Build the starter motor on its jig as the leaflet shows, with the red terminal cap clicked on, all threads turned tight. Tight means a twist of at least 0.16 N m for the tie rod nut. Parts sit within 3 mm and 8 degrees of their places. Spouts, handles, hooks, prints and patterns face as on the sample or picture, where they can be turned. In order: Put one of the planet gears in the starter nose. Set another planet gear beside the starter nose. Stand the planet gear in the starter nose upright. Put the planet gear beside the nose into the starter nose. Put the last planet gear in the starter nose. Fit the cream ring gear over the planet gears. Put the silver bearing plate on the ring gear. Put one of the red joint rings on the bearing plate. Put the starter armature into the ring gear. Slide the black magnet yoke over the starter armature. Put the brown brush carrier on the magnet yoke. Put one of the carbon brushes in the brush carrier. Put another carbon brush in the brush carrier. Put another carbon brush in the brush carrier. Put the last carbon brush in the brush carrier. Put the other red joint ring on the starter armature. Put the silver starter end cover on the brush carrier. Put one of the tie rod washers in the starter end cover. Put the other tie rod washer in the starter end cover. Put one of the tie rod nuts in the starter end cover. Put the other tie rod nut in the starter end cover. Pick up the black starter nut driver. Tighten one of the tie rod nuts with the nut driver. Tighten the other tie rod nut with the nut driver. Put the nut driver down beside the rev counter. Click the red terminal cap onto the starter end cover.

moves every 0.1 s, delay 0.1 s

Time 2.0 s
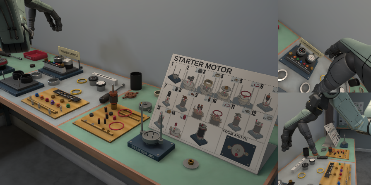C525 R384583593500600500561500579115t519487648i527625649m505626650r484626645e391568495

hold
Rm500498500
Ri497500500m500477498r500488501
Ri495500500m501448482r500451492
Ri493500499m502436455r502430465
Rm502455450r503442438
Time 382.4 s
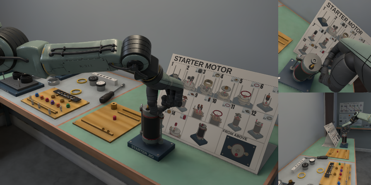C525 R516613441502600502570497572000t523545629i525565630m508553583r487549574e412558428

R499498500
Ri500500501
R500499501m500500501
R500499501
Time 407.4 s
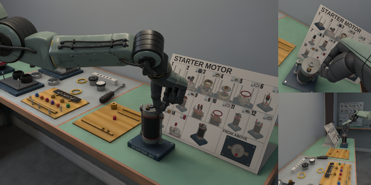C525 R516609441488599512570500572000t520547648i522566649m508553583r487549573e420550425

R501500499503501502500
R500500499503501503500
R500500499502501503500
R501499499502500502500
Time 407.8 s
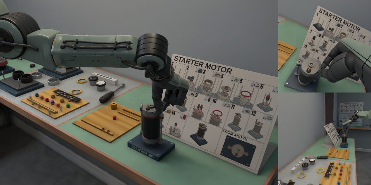C525 R516609441484597516571500570000t520547648i522566649m508553583r487549573e422547423

R501499499503500502500
R501500499503501503500
R501500499502501503500
R501499499502501502500
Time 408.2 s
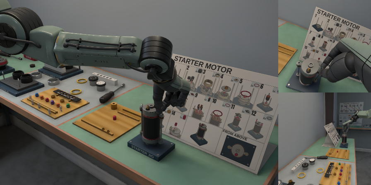C525 R516608440480596520572500570000t520547648i522566649m508553583r487549573e426543421

R500500500503501502500
R500500500503500503500
R501500499502500502500
hold
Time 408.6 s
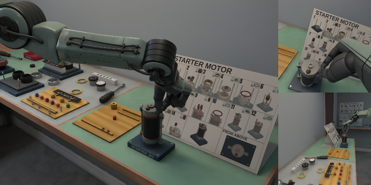C525 R516608440477594524572500569000t520547648i522566649m508553583r487549573e428539420

hold
hold
hold
hold
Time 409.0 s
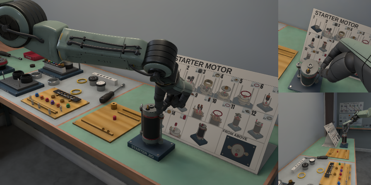C525 R516608440477594524572500569000t520547648i522566649m508553583r487549573e428539420

R500499500499500500500
R499497501497500499500
R499497502496499498500
R498498502496499498500
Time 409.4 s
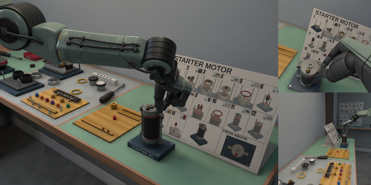C525 R516608440478595521572501570000t520547648i522566649m508553583r487549573e427542421

R499498501496499499500
R499498501496499499500
R499498502496500498500
R498499502496500498500
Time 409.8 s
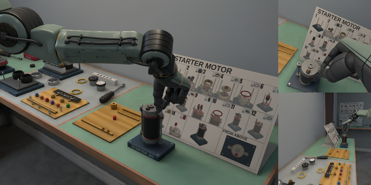C525 R516607441481597515571504570000t520547648i522566649m508553583r487549573e424546423

R498498502496499498500
R497499502495499499500
R498499502496499499500
R498499502496499498500
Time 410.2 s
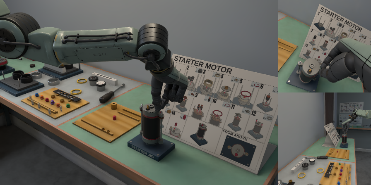C525 R515606441483598508571507571000t520547648i522566649m508553583r487549573e422548425

R498499502496499498500
R497500502496499498500
R498499503496499498500
R497500503495499499500
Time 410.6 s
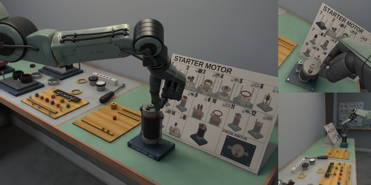C525 R514606442486599502570509571000t520547648i522566649m508553583r487549573e419551428

R497500502496500499500
R498500502496500498500
R498500502496499498500
R497500502496499499500
